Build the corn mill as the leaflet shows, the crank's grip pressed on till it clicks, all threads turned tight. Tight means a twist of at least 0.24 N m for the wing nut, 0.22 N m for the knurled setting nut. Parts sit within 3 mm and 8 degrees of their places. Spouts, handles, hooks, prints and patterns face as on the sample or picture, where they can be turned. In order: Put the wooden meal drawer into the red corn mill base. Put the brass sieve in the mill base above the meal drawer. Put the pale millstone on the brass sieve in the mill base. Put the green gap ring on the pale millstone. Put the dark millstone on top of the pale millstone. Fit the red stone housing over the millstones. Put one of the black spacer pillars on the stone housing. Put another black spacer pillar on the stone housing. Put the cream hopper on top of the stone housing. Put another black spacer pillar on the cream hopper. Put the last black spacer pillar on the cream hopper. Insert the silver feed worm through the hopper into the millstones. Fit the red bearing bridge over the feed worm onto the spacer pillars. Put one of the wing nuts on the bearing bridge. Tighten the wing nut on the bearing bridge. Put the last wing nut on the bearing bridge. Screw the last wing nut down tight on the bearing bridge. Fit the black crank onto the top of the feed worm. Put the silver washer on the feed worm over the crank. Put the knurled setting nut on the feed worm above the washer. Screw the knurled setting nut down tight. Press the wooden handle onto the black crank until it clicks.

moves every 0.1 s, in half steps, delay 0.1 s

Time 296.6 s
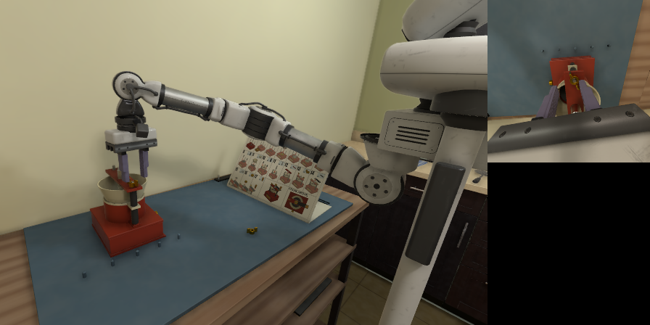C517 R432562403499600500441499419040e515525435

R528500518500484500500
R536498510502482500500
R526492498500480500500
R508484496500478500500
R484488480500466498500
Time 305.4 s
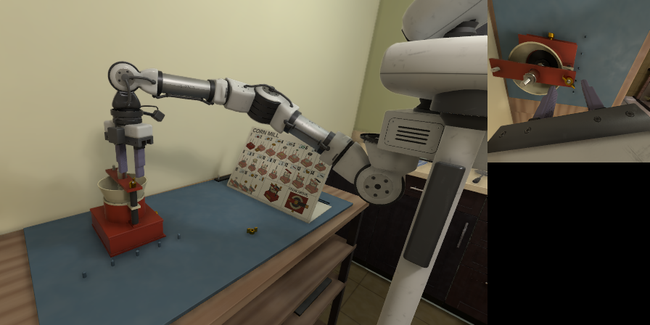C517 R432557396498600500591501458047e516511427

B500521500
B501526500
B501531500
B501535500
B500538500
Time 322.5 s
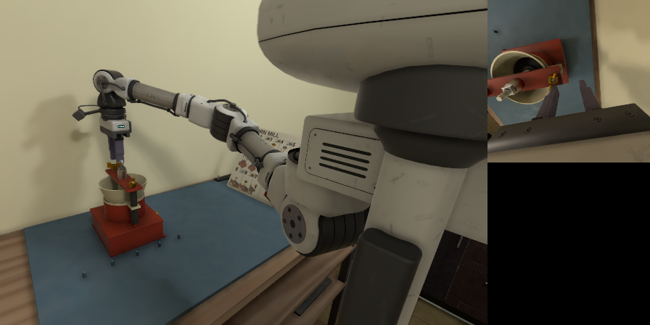C517 R407561431499600501426499568039e494524415

R474500458500478500500
R462500466500478500500
R458502482500478500500
R468502496500484500500
hold
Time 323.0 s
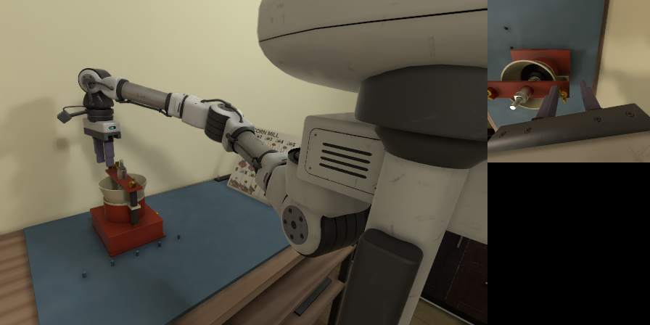C517 R400561424499600501415499552040e487524410

R494500500500498500500
hold
hold
hold
hold
R502500502
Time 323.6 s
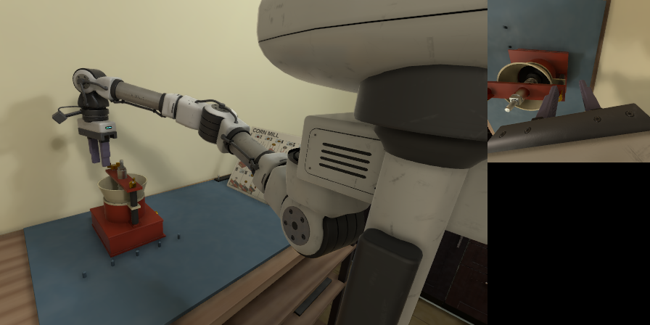C517 R399562424499600501414498551040e486524410

hold
hold
R500500502
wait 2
R496500516500492500500
R494500528500484500500
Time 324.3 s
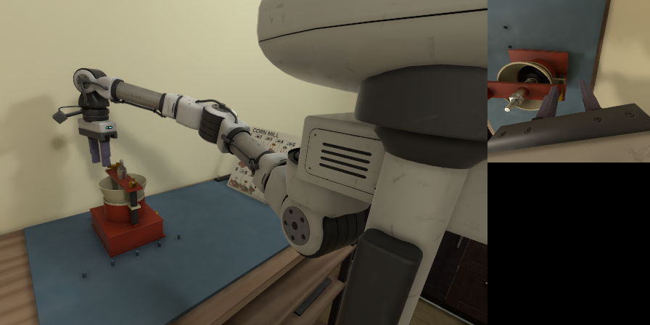C517 R399562424499600501414499550040e486524410

R502500538500478500500
R512500536500478500500
R524500532502478500500
R530502512500478500500
R530500488500478500500
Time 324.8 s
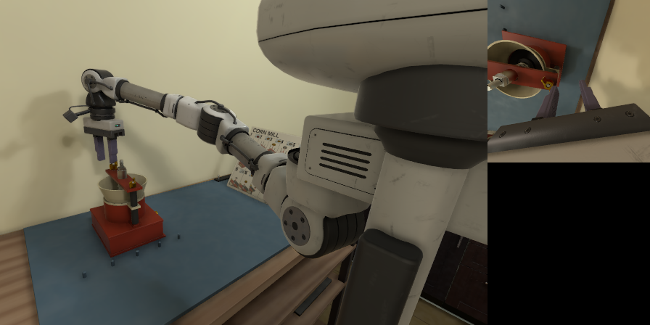C517 R401562432499600501406499534039e488525411

R524500472500478500500
R512500458500478500500
R498500452500478500500
R482500454498478500500
R470498466498478500500
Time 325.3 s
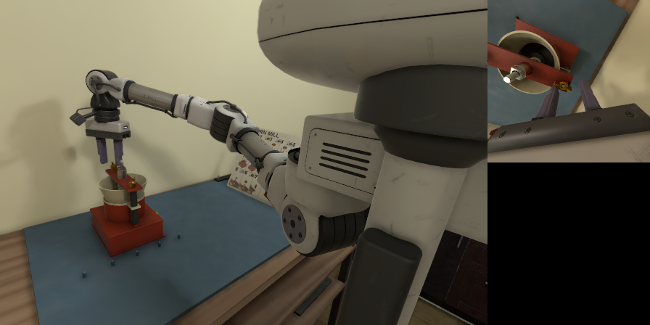C517 R404562424499600501401498516040e492524414

R466500488500480500500
R468500506500480500500
R474500522500478500500
R482500532500478502500
R502502540500478502500
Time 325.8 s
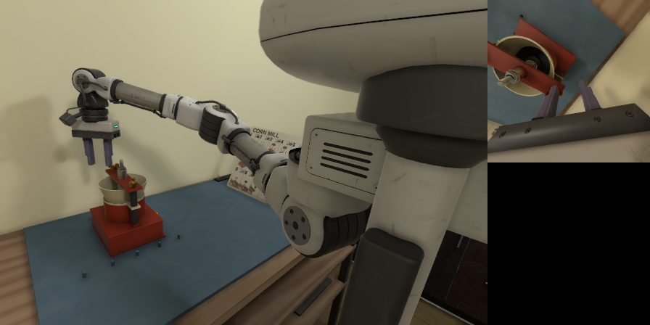C517 R398561423499600500400499497040e484525409

R518502534500478502500
R528500516500478500500
R534500496500480500500
R532500478500480500500
R528500464500478500500
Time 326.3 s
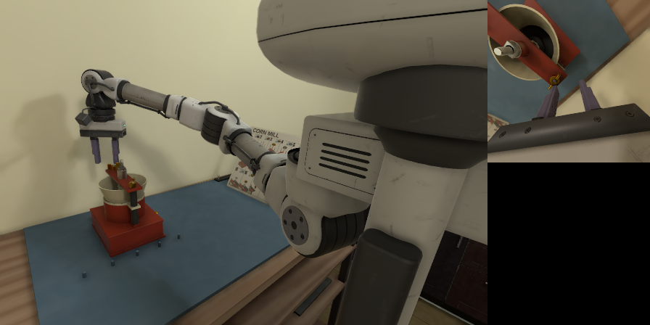C517 R403562427498600500402498479039e491525414

R512500454500478498500
R498500452500478498500
R482500464500478500500
R472500482500478500500
R468500500498480500500
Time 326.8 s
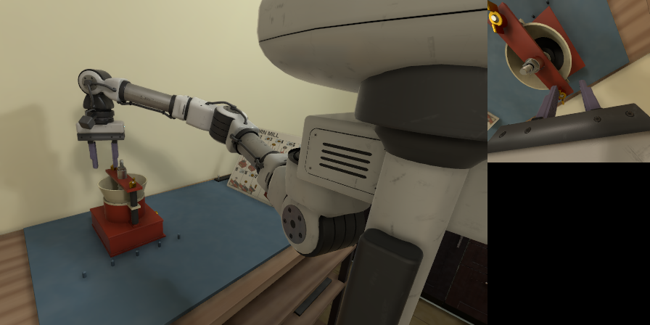C517 R403562418499600501408499460040e491525413

R468500514498480500500
R478494514500480500500
R492486506500476502500
R522488508500464500500
R548496520500450500500
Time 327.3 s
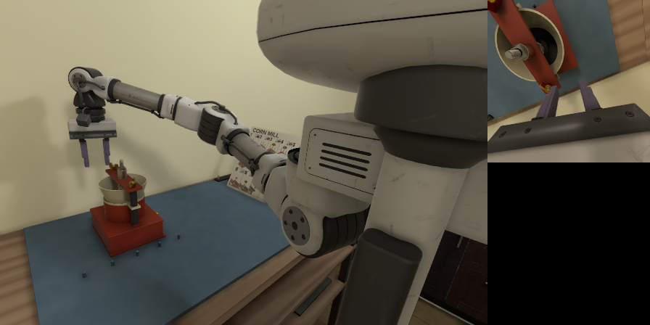C517 R398560419499600500418499443040e487525411

R550510528500442500500
R536520526500440500500
R516524516500442500500
R504520506500446500500
R500512500500464500500
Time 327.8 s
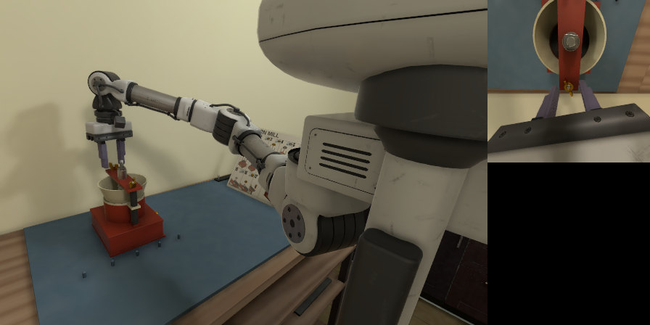C517 R407564425499600500455500411040e495528417

R500504500500484500500
hold
R500500500
hold
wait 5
R500500498500500500460
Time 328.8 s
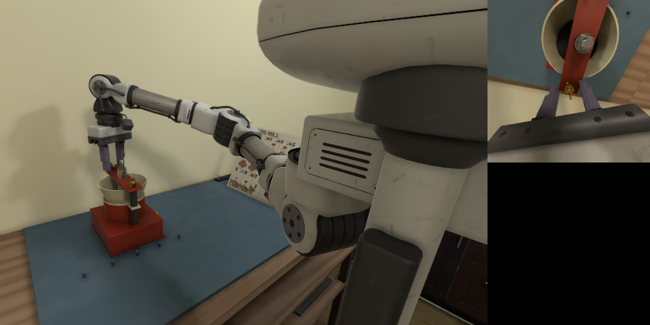C517 R407565425499600500466500406040e495528417

hold
hold
hold
hold
hold
hold
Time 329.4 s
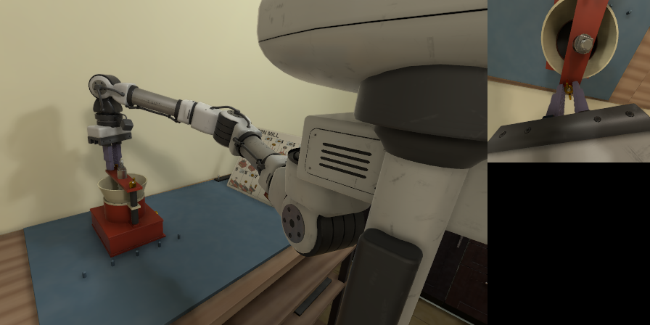C517 R407565425499600500466500406016e495528417

hold
R500500500500520500500
R500500500500554500500
R500500500500588500500
R500500500500608500500
R500500500500618500500
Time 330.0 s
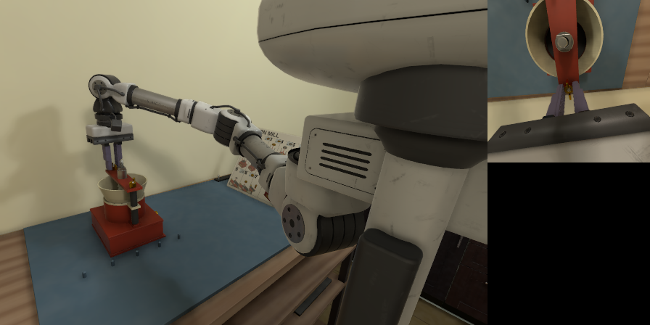C517 R407565424499600500423499436016e495527417

R500500500500620500500
R500500500500622500500
R500500500500622500500
R500500500500622500500
R500500500500620500500
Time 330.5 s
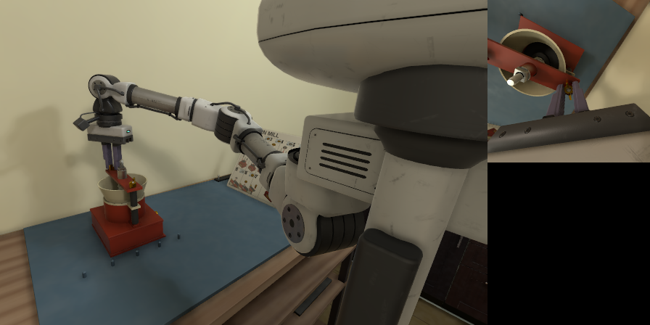C517 R407565424499600500406499535016e496525416

R500500500500620500500
R500500500500620500500
R500500500500622500500
R500500500500622500500
R500500500500622500500
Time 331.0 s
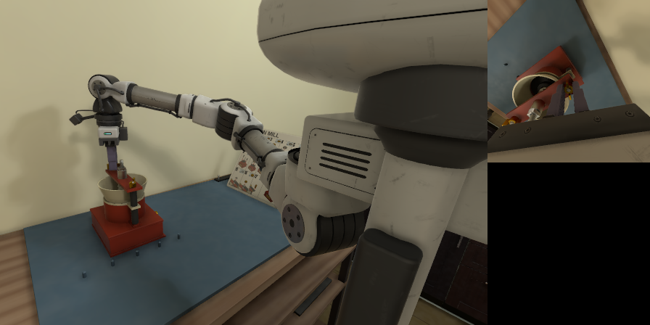C517 R407565425499600501483499599016e496522415

R500502500500620500500
R500502500500620500500
R500502500500622500500
R500502500500622500500
R500502500500622500500
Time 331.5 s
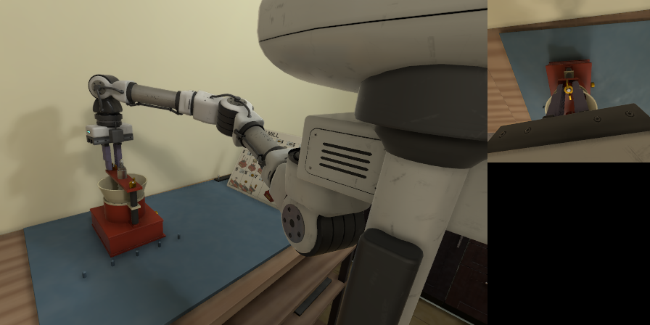C517 R407565425499600501577501564016e497519414

R500502500500622500500
R500502500500622500500
R500502500500606500500
R500502500500578500500
R500502500500554500500e500500500
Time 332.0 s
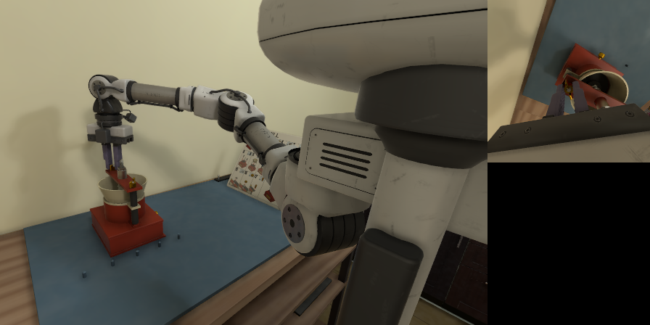C517 R407565425499600501598502479016e497515413

R500502500500544500500
R500502500500542500500
R500502500500542500500
R500502500500560500500
R500500500500496500500
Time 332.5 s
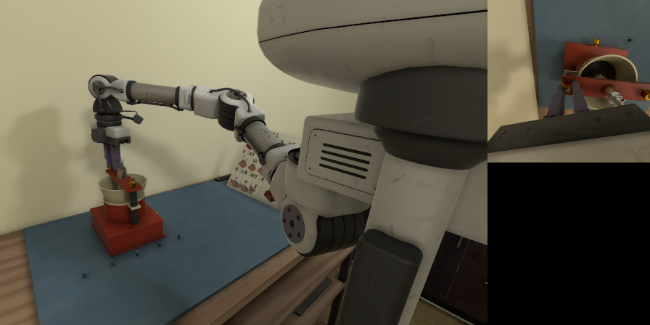C517 R407565424498600501583502444015e497514413

hold
hold
hold
hold
R500500500500522500500
R500500502500544500500
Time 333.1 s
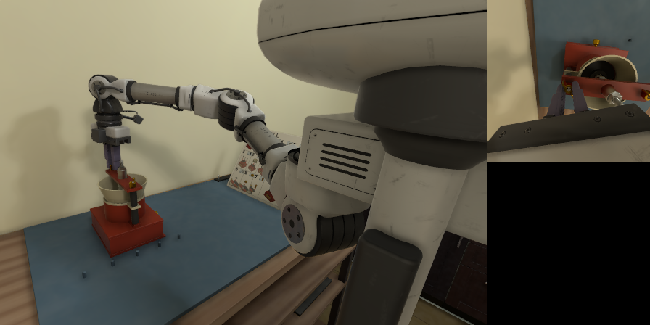C517 R407565425498600501588502453015e497515413

R500500502500554500500e500500500
R502500502500546500500e500512506
R502500502500530500500
hold
hold
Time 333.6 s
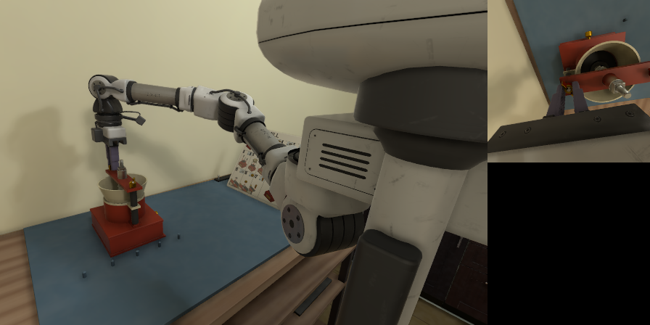C517 R407565425499600500569501428015e497516413

hold
R500500500500506500515
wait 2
R500500502500504500500
hold
R500500500
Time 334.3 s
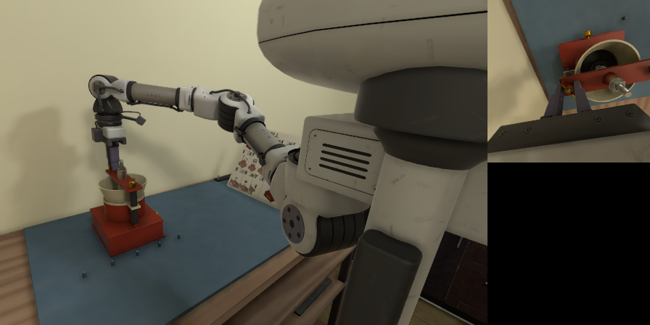C517 R407565425499600501568501427030e497516413

R504492502500500500500
R510478512500498500500
R524476534502494500500
R544490558502490498500
R564512584504484494500
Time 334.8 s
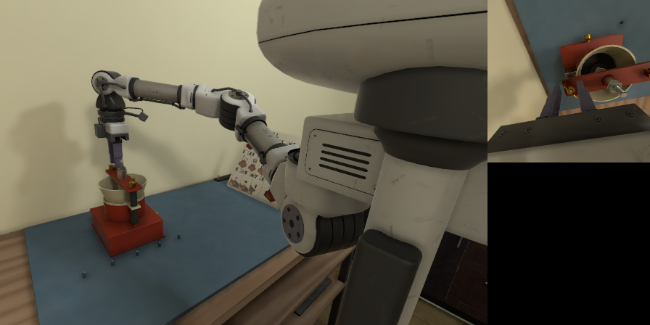C517 R410561429499600501570502428030e500514414

R576530602506480492500
R582540610510476492500
R582544612512472492500
R582542612512470492500
R582544612514468492500
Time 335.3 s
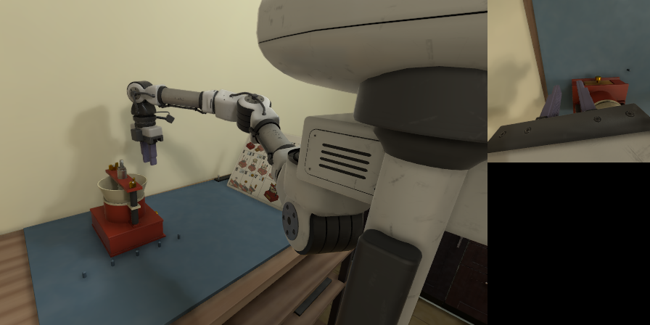C517 R429570455504599509583502444030e513518421

R582544612514466492500
R582544612516466492500
R580542612516466494500
R580542612516466494500
R580542612516468496500
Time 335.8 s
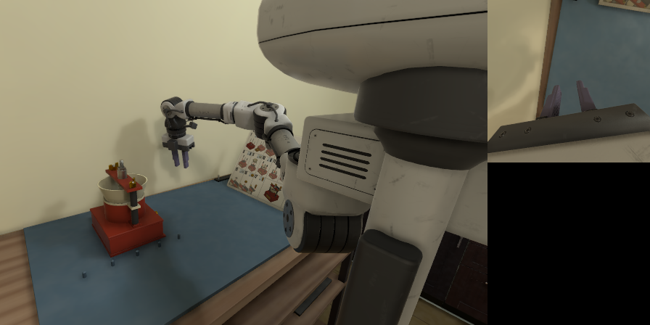C517 R450580484506597524596501470030e525524425

R578544612516468496500
R578542612516470498500
R578544612514472498500
R574540604512476500500
R564534590510480500500
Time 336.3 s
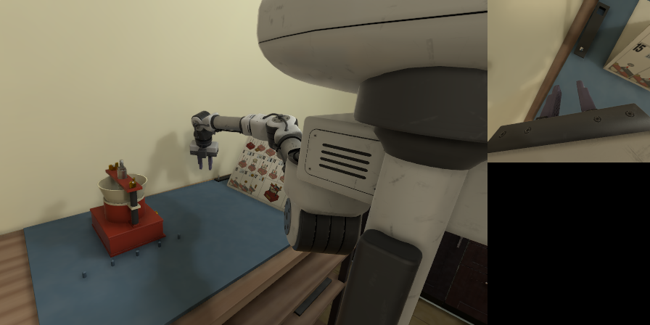C517 R469591513501593537600500496030e533534428

R546526568508484500500
R532518548506490500500
R518510530
R508504514502498502500
R500500504
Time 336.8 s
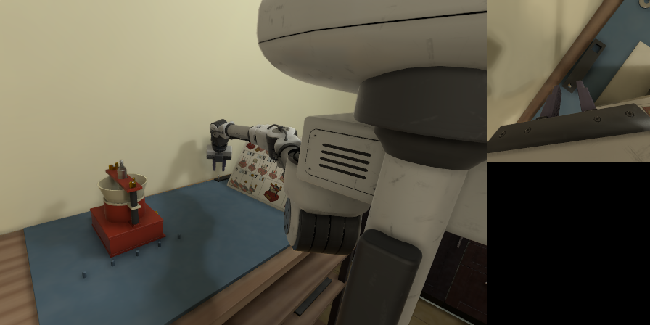C517 R479596527497591541600500506030e533539429

R500500500502500500500
hold
R500500500
hold
R500502500500500500493
R498512502
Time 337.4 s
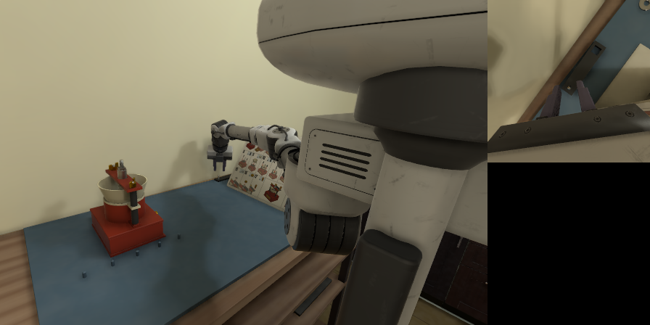C517 R479596527497591542600500506030e534539429

R494528502
R494540502
R498546500
R500536500
R500522500
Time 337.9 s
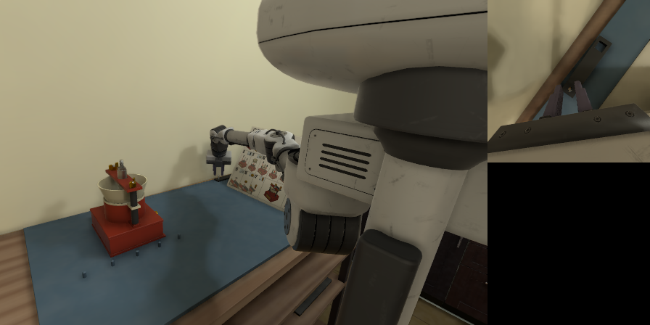C517 R478604527497591542600500506023e532544429

R500510500
hold
hold
hold
R500498500498500500476
hold
